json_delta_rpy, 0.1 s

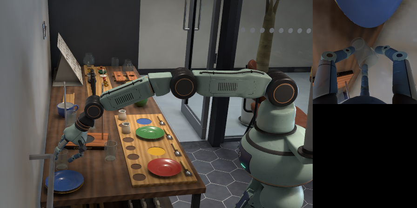R 820 -18 62, 51 -5 -86, 85 -8 51, 57, tips 0 -36 147, 32 19 147, -32 18 147. Base. Camera 601 1340 834, -10 -92 -37, -99 9 5

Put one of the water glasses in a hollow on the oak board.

{"arm": {"grip": 0.27, "thumb": {"thumb_x": 0.0, "thumb_y": -1.2, "thumb_z": -1.0}, "index": {"index_x": 4.5, "index_y": 2.5, "index_z": -1.0}, "middle": {"middle_x": -4.3, "middle_y": 3.5, "middle_z": -1.0}}}
